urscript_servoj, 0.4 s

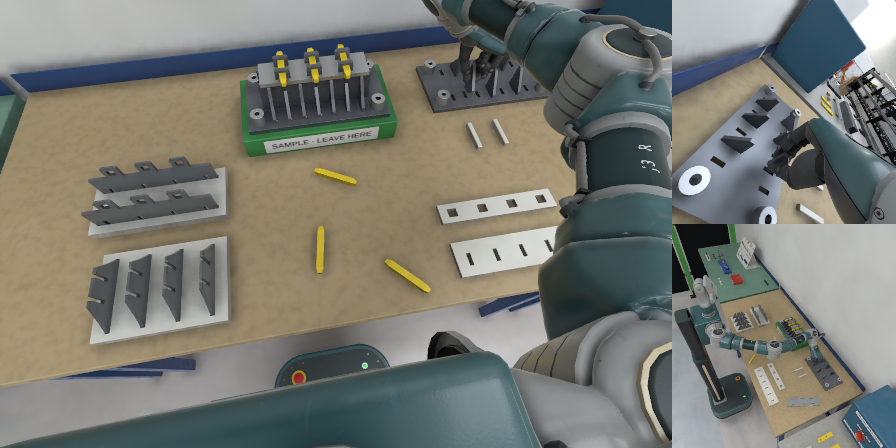R joints 82 37 -92 52 50 -96 104, 654 -417 56, -9 -8 -99, 1 -100 8, 1, tips 15 38 124, 24 54 125, 7 54 125, -10 43 56, -22 42 51. Torso joints 686. Base. Head -10 64. Camera 115 -16 536, 43 -7 -90, -17 -98 0
servoj([1.4307, 0.6497, -1.5971, 0.9048, 0.8668, -1.6789, 1.8092])
rq_move(252)
set_thumb([0.015, 0.038, 0.124])
set_index([0.024, 0.054, 0.125])
set_middle([0.007, 0.054, 0.125])
set_ring([-0.010, 0.043, 0.056])
set_little([-0.022, 0.042, 0.051])
set_torso([0.686])
set_base([0.000, 0.000, 0.0000])
set_head([-0.1745, 1.1162])

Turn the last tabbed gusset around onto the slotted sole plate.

servoj([1.4188, 0.5211, -1.6059, 0.6557, 0.8899, -1.6856, 1.6471])
rq_move(255)
set_thumb([0.016, 0.054, 0.119])
set_index([0.022, 0.046, 0.122])
set_middle([0.006, 0.045, 0.121])
set_ring([-0.011, 0.043, 0.056])
set_little([-0.021, 0.041, 0.052])
set_base([0.000, 0.000, 0.0001])
set_head([-0.1741, 1.1136])
